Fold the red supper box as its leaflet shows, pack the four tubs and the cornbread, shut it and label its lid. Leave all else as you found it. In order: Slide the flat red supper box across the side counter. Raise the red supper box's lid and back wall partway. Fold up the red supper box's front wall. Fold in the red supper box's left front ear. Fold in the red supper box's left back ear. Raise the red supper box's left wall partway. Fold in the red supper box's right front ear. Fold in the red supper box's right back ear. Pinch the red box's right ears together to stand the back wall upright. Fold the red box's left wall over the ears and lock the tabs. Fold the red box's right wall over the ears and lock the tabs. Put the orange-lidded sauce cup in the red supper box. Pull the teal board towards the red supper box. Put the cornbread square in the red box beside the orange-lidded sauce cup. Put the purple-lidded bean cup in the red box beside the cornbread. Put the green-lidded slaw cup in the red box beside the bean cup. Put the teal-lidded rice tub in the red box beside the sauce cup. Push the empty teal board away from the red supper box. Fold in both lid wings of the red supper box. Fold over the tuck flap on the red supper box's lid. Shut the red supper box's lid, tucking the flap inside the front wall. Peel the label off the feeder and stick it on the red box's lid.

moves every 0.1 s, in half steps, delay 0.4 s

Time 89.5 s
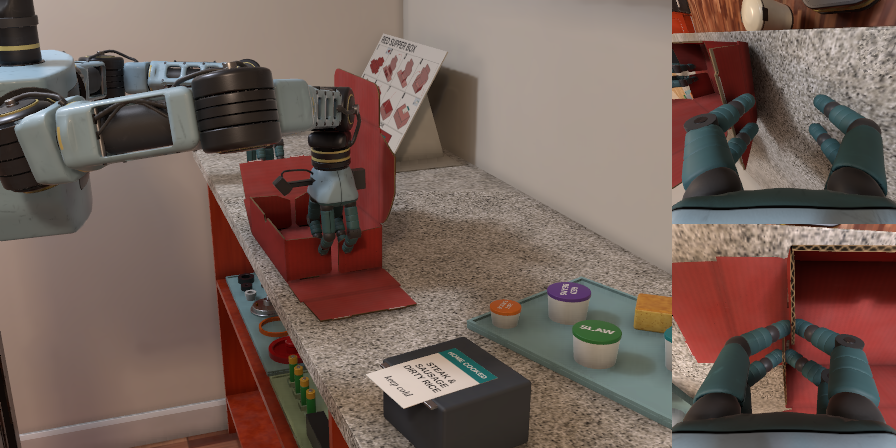C518 R496610551501600500465500594000t518502627i519515629m481507626r481493626e471541480 L463604642521577439474564572060t518538631i519462631m481462631r481538631e375560675

L527480424
L525492422
L525502422
L525516424
L523528430
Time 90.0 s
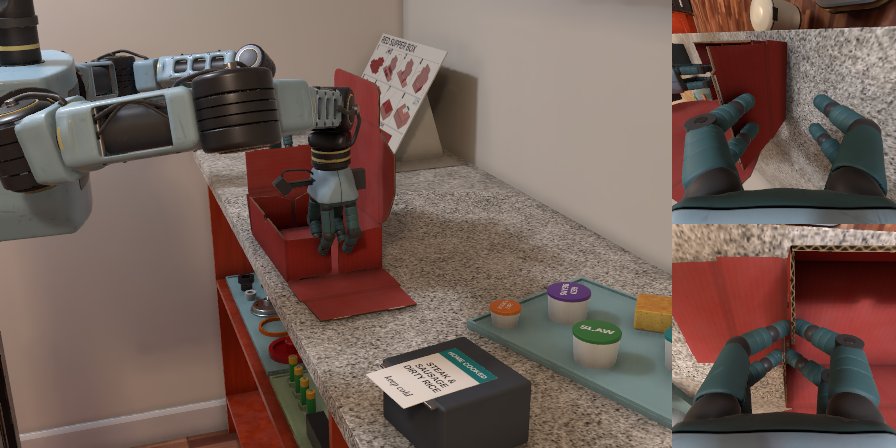C518 R496610551501600500465500594000t518502627i519515629m481507626r481493626e471541480 L468595627521577440474564572060t518538631i519462631m481462631r481538631e382561675

L518538443506500502500
L512542458515500504500m500497500e539502486
L508534471527500507500
L505526481536500512500m500497500
L504520485544500514500
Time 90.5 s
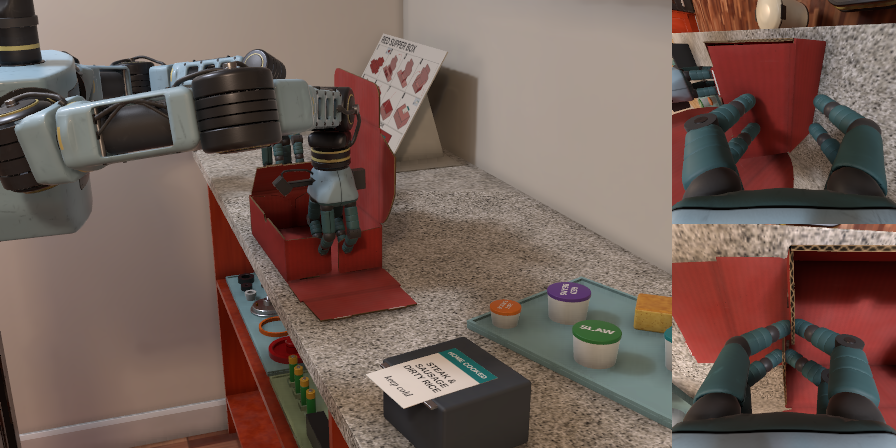C518 R496610551501600500465500594000t518502627i519515629m481507626r481493626e471541480 L474597610521577439474564572060t518538631i519462631m481464631r481538631e392564672

L506518487542500513500
L503512490528500510500
L501506496
L500502500506500502500m500501500
hold
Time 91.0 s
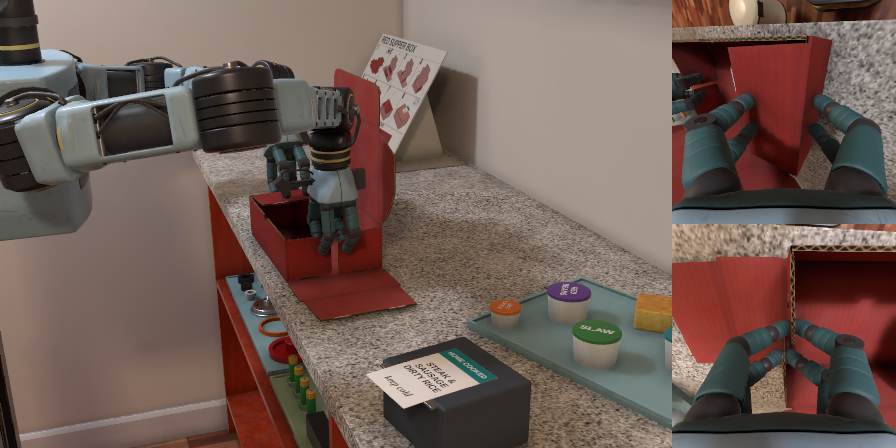C518 R496610551501600500465500594000t518502627i519515629m481507626r481493626e471540480 L476605604515588456471547583060t518538631i519462631m481461631r481538631e403563668

hold
L499506498513500506500t500496500m500504500r500496500
L499512496525500509500t500495500m500505500r500495500
L501518496534500511500t500495500m500501500r500495500
L501520496536500512500t500495499i500509499m500508499r500492499
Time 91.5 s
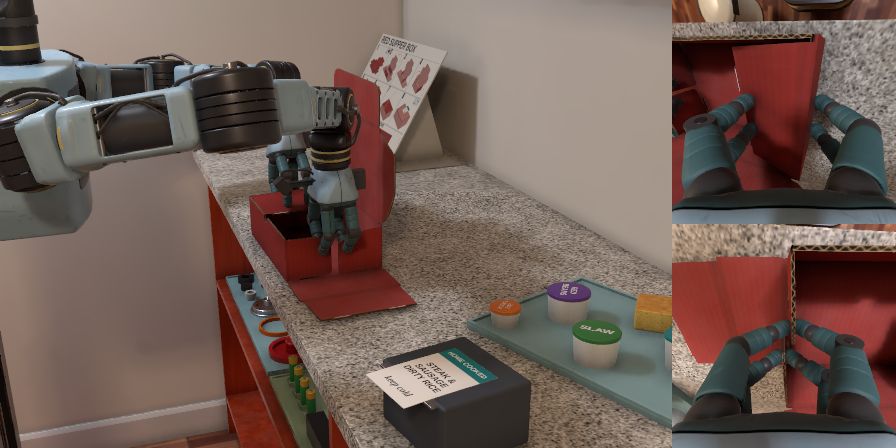C518 R496610551501600500465500594000t518502627i519515629m481507626r481493626e471540480 L476606603511594468469534589061t518538631i519462631m481461631r481539631e408561665

L498520499536500512500i500511499m500509499r500492499
L497522503532500511500t500495499i500512499m500510499r500492499
L496520507523500508500t500496500i500508499m500507500
L495518511m500504500
L494518513m500503500
